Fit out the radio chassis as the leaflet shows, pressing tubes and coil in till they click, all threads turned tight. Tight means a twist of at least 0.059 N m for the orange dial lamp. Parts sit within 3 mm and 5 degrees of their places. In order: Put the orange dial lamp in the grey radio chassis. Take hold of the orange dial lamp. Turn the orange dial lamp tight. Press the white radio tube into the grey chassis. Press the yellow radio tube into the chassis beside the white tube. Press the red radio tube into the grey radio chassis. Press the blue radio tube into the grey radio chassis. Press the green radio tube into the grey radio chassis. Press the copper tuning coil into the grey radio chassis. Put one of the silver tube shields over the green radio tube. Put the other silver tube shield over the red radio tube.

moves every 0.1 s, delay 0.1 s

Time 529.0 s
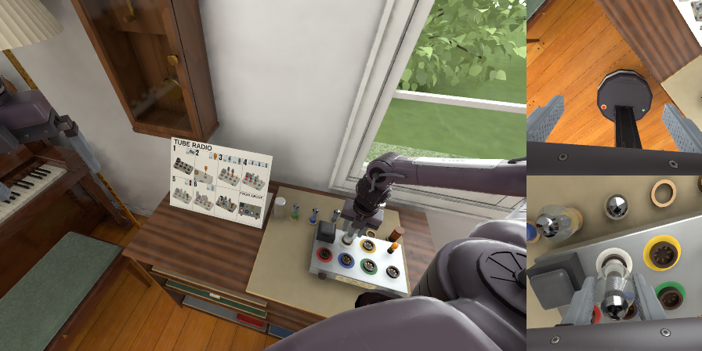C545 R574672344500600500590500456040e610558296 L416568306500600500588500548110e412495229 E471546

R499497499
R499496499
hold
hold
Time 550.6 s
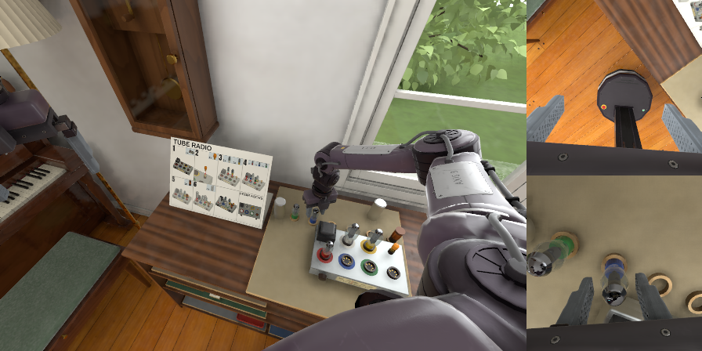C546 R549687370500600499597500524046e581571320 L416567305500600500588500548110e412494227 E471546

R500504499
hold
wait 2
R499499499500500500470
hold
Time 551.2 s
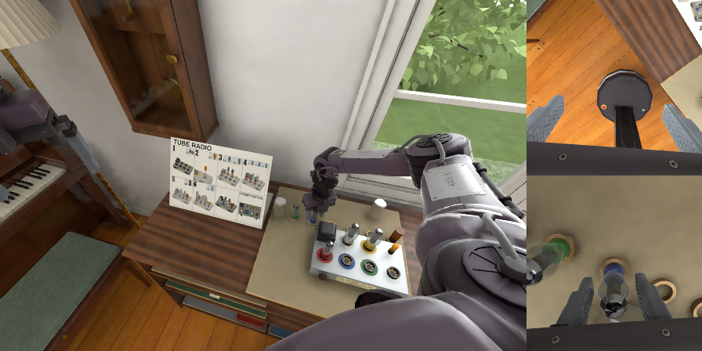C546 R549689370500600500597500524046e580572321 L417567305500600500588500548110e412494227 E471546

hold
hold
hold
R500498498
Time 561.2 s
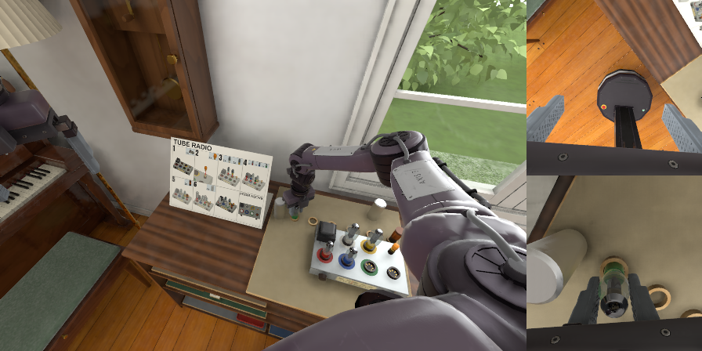C546 R531687375500600500591500541030e567573326 L417567305500600500588500548110e412494227 E471546

R500470498
R500457498e512477501
R502450496
R505448493
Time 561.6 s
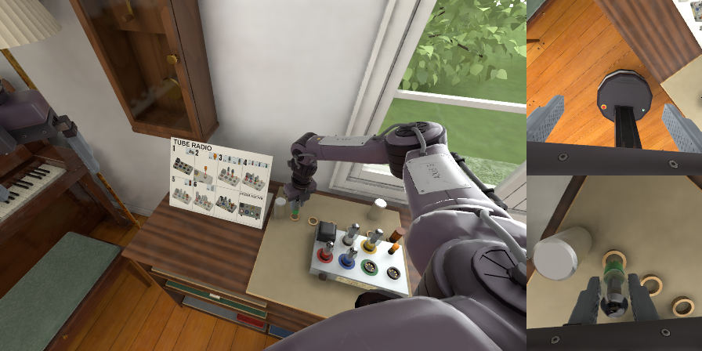C546 R532673375500600500591500541030e574564325 L417567304500600500588500548110e412494226 E471546

R511451486
R519456479
R527467472
R532476466
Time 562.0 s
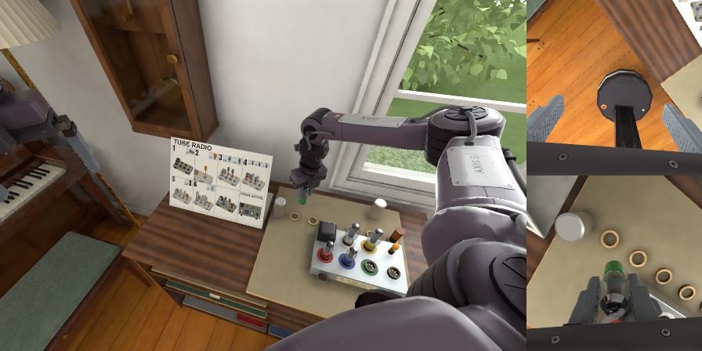C546 R538653368500600500591500541030e590557317 L417567305500600500588500548110e412494227 E471546

R535485462
R535491461
R535493461
R536494461
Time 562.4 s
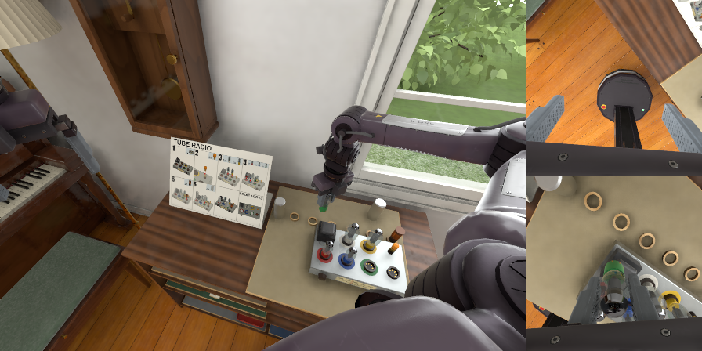C546 R555647350500600500591500541030e606556301 L416567305500600500588500548110e412494227 E471546

R536494461
R536494461e523502454
R536497461e521501451
R535501462e515492454 Le501500502
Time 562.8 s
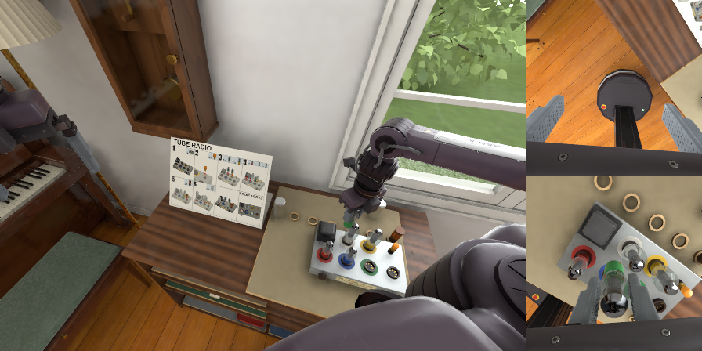C546 R572645334500600500591500541030e618557280 L416567305500600500588500548110e412494227 E471546

R532509465e509483463
R528518470e505483473
R520527478e502491485
R513534486e500499499
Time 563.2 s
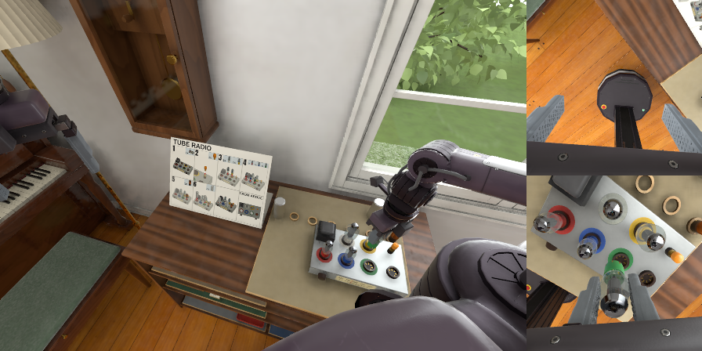C546 R584653322500600500591500541030e620550267 L416567305500600500588500548110e412494228 E471546

R507536492
R503535496
R501528497
R500517498
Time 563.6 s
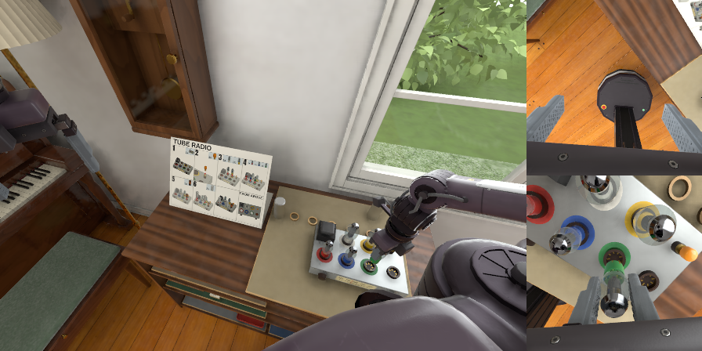C546 R586667319500600499591500541030e619551273 L416567305500600500588500548110e412494228 E471546

R499507498
hold
hold
hold
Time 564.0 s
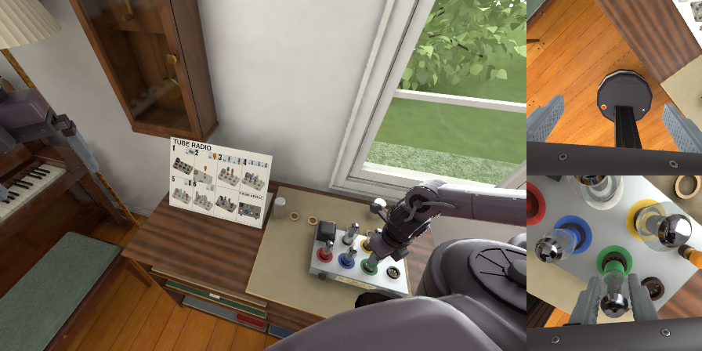C546 R586671319500600500591500541030e619552274 L416567305500600500588500548110e412494227 E471546

R500501499
R500504500
R500506499
R500507498
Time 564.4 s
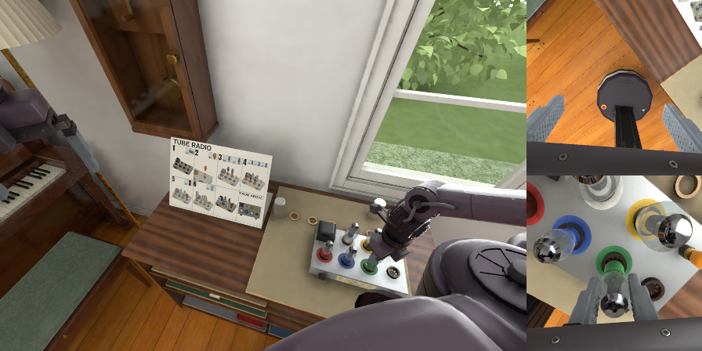C546 R586672320500600500591500541030e619552275 L416567305500600500588500548110e412494228 E471546

R500509498
R500509499
R500509499
R500507499
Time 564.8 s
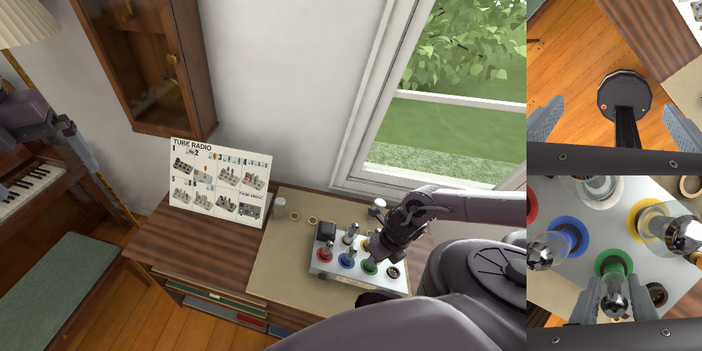C546 R586676320500600500591500541030e618553278 L416567305500600500588500548110e412494228 E471546

R500508498
R500509498
R500510498
R500509498
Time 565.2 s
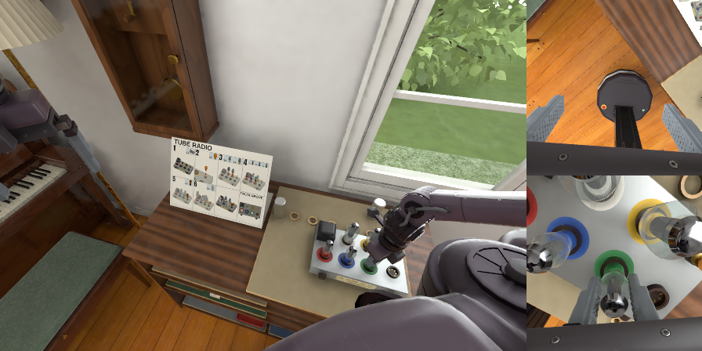C545 R586676321500600501591500541030e619553280 L416567306500600500588500548110e413494229 E471546

R500506498
R501502498
R500498498
R500496498
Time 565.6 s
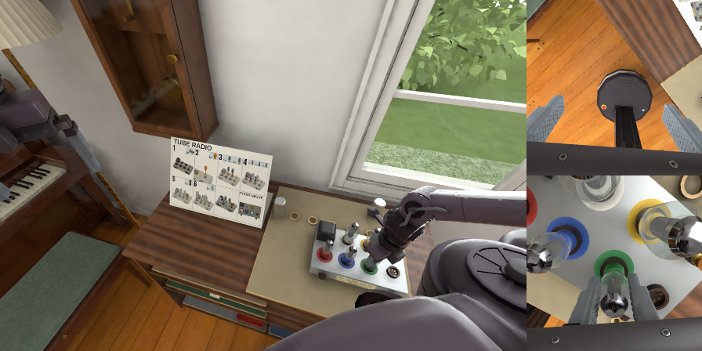C546 R586676320500600500591500541030e618553278 L416567305500600500588500548110e412494228 E471546

R500495498
hold
hold
hold
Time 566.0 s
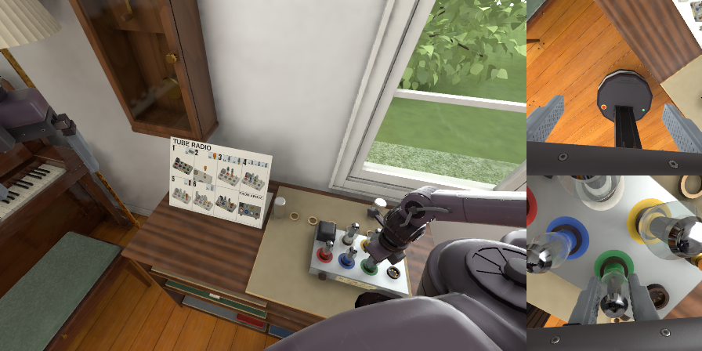C546 R586676319500600500591500541030e618552277 L416567305500600500588500548110e412494227 E471546

R500495499500500500516
hold
hold
hold
hold
